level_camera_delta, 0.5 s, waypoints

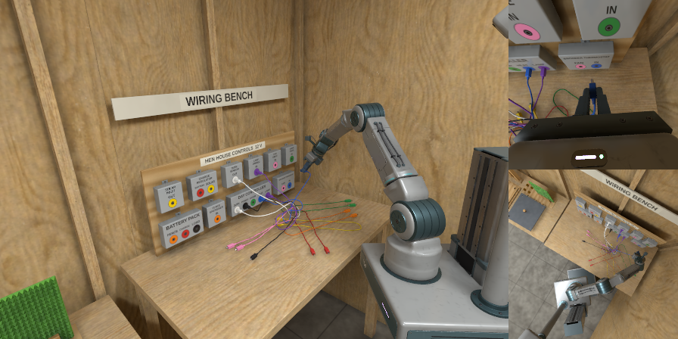R 243 472 1415, -43 82 38, 67 0 75, 12. Base. Camera 658, -2 31 95, 100 5 0

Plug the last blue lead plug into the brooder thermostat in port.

R481591531500507500488 B500500500
